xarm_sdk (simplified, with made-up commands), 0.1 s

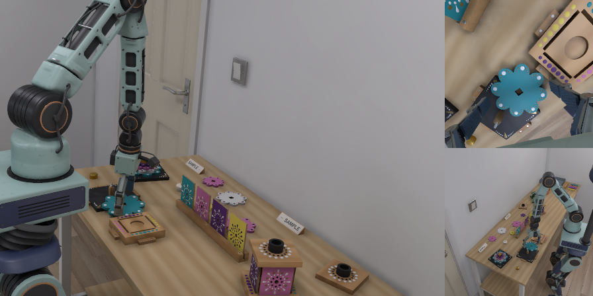R 340 116 27, 3 13 -99, -70 -70 -12, 138. Base. Camera -448 -1085 723, 66 67 -33, 73 -67 10
arm.set_servo_cartesian([340.3, 115.8, 26.9, -173.3, 4.2, -44.5])
arm.set_gripper_position(850)
base.move(0.0, 0.0, 0.0)

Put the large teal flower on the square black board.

arm.set_servo_cartesian([340.5, 117.2, 21.0, -173.3, 4.2, -44.5])
